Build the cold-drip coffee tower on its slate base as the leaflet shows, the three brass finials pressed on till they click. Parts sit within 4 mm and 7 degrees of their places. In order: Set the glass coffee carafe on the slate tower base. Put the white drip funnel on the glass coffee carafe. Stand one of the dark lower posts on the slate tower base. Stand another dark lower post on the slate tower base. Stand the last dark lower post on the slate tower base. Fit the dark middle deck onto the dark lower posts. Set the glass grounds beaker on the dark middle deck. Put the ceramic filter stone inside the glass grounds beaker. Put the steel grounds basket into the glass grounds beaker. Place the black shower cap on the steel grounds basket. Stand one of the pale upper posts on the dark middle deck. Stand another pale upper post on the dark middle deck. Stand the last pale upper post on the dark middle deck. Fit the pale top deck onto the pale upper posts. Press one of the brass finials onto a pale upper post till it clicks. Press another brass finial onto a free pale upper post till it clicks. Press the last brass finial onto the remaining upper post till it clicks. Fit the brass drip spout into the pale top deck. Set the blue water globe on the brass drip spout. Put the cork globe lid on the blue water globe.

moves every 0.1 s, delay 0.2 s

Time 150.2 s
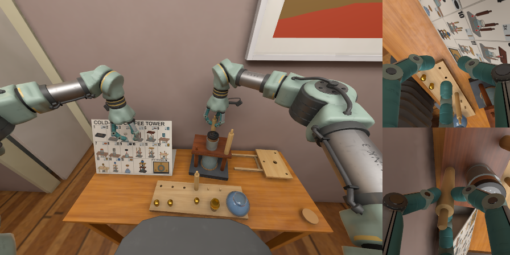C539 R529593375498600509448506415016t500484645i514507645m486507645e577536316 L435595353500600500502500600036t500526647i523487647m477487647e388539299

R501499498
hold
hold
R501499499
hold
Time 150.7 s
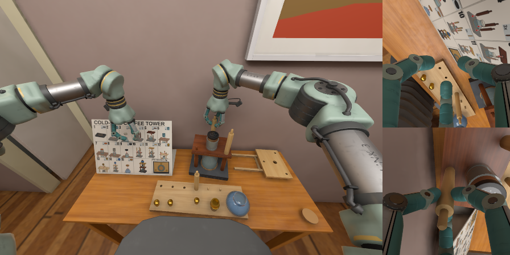C539 R529594376498600509447506415016t500484645i514507645m486507645e577537316 L435595353500600500502500600036t500526647i523487647m477487647e388539300

hold
Rt500513494i485490491m516490491
R501498498t500503498i496497498m504497498
Rt500499500i501501500m499500500
R501497498t500498500i502501500m498501500
R501495499t500497500i502502500m497502500
R502488499t500495500i505503500m495503500
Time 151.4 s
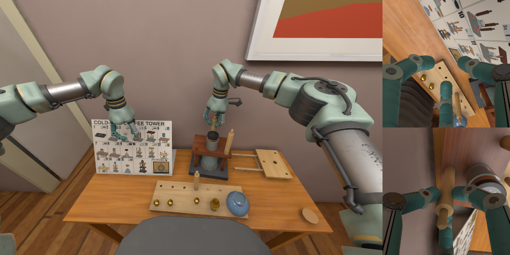C539 R529593376498600509448506415019t500482646i515508646m485508646e577536316 L435595353500600500502500600036t500526647i523487647m477487647e388539299

R501480499t500494500i505503500m495504500
R501473498t500496501i505503501m496503501
R501469497t500498501m497502501
R501467497t500499501
R499466493t500499500i501501500
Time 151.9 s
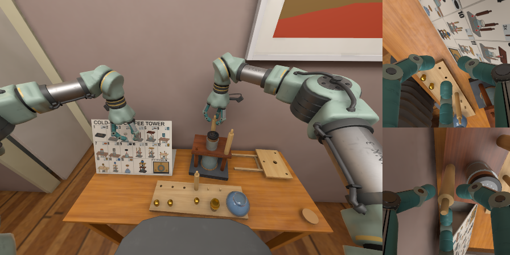C539 R529587376497600509448506415033t500475646i521512646m479512646e576533316 L435595353500600500502500600036t500526647i523487647m477487647e388539299

R495469482
R490476470t500499500i501501500m499501500
R485490456500500499500t500499500
R481506448
R479521445500500499500
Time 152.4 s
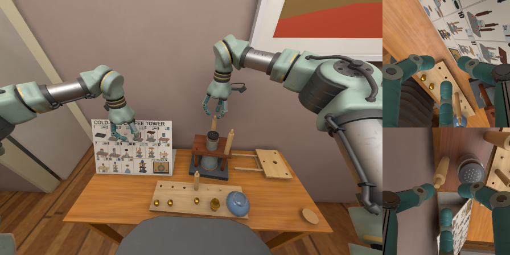C539 R527575368498600509447506415036t500474647i523513647m477513647e578524312 L435595353501600500502500600036t500526647i523487647m477487647e388539299

R478533445500500499500
R478539447
R478543449
R478544449500500500500
R479545451
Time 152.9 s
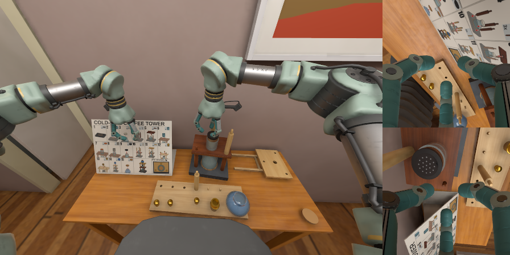C539 R518588347500600510448508415037t500473647i523513647m477514647e583530313 L435595353500600500502500600036t500526647i523487647m477487647e388539299

R480544453500500499500
R482542458
R486538465
R490532473
R494523482
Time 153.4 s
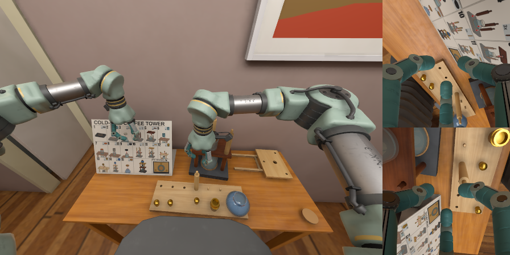C539 R510606329501600510448509415037t500473647i523513647m477514647e579541317 L435595353500600500502500600036t500526647i523487647m477487647e388539300

R496515489
R499507494
R500503497
hold
hold
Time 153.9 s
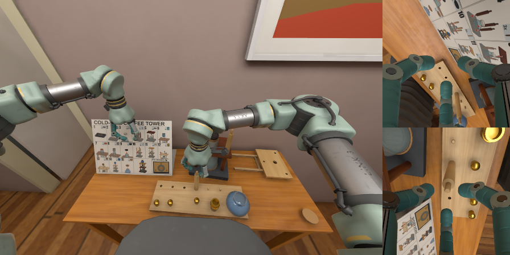C539 R508613324501600510448509415037t500473647i523513647m477514647e577546318 L435595353500600500502500600036t500526647i523487647m477487647e388539300

hold
R501506499501499500500
R501514500
R501524500
R501530499501500501500
R501532499
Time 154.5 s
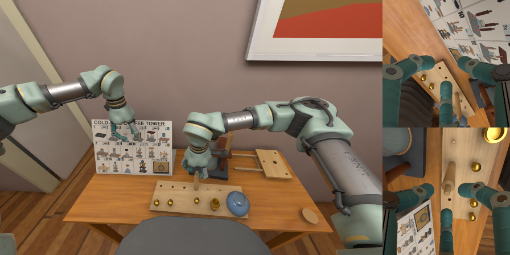C539 R508617325501599510448509415037t500473647i523513647m477514647e577549318 L435595353500600500502500600036t500526647i523487647m477487647e388539300

R501529498
R501522499
R501515499500500500500t500504500i496498500m504497500
R501508499t500512500i490494500m511494500
R501504499t500509500i492496500m508495500
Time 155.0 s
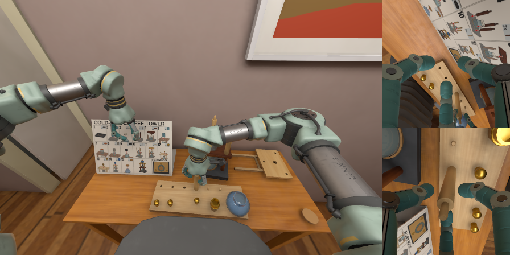C539 R508627325500599511448509415037t500473647i523513647m477513647e577556319 L435595353500600500502500600036t500526647i523487647m477487647e388539300

Rt500506498i492495497m508495497
Rt500501500i499499500m501499500
Rt500508497i490494495m511494495
Rt500516492i481489488m520489488
Rt500522488i474485482m526485481
